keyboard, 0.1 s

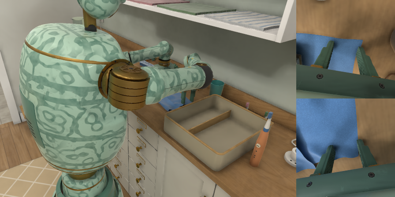R 222 587 1027, 0 100 0, 87 0 49, 46. L 104 587 1217, 0 100 -1, 87 0 49, 47. Base. Camera 600, 2 49 87, 100 -3 0

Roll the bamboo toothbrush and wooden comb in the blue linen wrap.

R> a1 f1
